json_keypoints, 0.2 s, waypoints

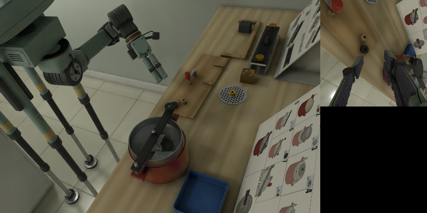R 593 58 134, 57 -34 -74, 45 -63 64, 42. Base. Camera 912 -608 728, -32 62 -71, 94 30 -16
{"arm": {"points": [524.1, 99.0, 223.0, 578.9, 77.1, 114.0, 606.6, 38.5, 153.1]}, "base": [0.0, 0.0, 0.000]}

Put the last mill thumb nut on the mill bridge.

{"arm": {"points": [541.1, 89.1, 221.3, 586.3, 73.1, 107.1, 617.2, 32.6, 141.5]}, "base": [0.1, 0.2, 0.000]}
